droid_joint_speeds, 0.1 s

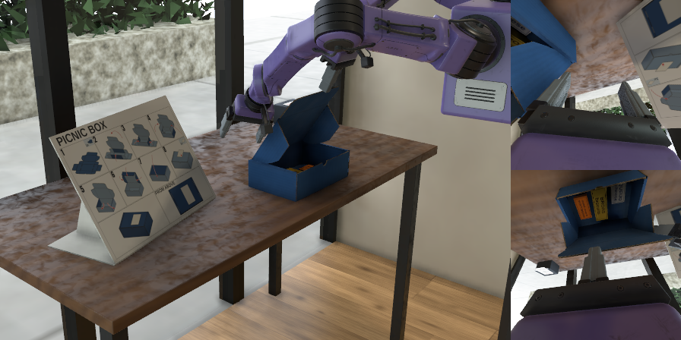R joints 113 8 74 101 -67 -94 130, 470 51 281, 42 -6 -91, 16 99 0, 0. L joints 115 51 40 100 -88 -28 10, 614 247 174, 53 -27 -80, 68 70 22, 88. Torso joints 830. Base. Camera -259 1602 671, 49 -80 -35, -85 -52 0

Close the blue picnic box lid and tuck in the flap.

[0.02, 0.01, 0.01, 0.00, 0.02, -0.01, -0.01, 1.00, -0.58, -0.55, 0.56, -1.01, 1.04, -0.49, -1.41, 0.01, -0.010, 0.000, 0.000, 0.00]
